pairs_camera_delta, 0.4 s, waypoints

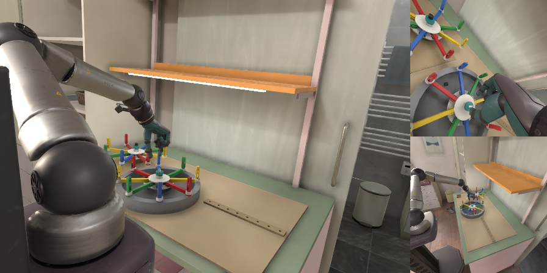R -184 63 977, 2 100 10, 54 -9 84, 20, tips 15 21 125, 15 69 126, 6 44 74, -10 40 66, -22 39 60. Base. Camera 483, 8 -96 -26

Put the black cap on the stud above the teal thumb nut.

position x=-37 y=-9 z=+62 rotation rx=-5.5 ry=+33.1 rz=+0.8 grip=-14 thumb thumb_x=+0 thumb_y=+9 thumb_z=-1 index index_x=+1 index_y=-8 index_z=-1 middle middle_x=+0 middle_y=+0 middle_z=+0 ring ring_x=+0 ring_y=-1 ring_z=-1 little little_x=+0 little_y=+0 little_z=+0 | base forward=+0 left=+0 turn_left=+0.0
